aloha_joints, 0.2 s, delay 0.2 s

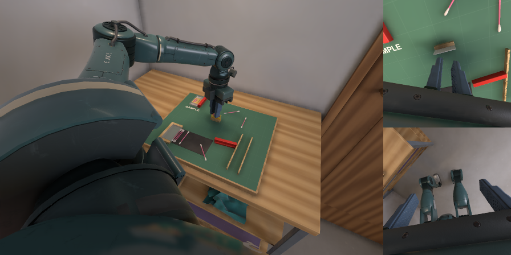R joints 108 36 -84 120 -69 96 -94, 338 -98 261, 0 0 -100, 0 -100 0, 110. L joints 102 74 -117 87 95 -76 12, 438 483 71, -1 -1 -100, 2 -100 1, 17. Torso joints 367. Base. Head 58 43. Camera 73 70 501, 39 62 -68, 85 -53 0
[1.777, 1.291, -2.035, 1.511, 1.655, -1.320, 0.214, 0.15, 1.893, 0.623, -1.472, 2.091, -1.200, 1.684, -1.639, 1.00, 0.367, 0.000, 0.000, 0.000, 1.010, 0.752]

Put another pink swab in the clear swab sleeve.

[1.669, 0.982, -2.001, 1.042, 1.803, -1.307, -0.270, 0.15, 1.893, 0.623, -1.472, 2.092, -1.199, 1.683, -1.639, 1.00, 0.368, 0.000, 0.000, 0.000, 1.010, 0.752]
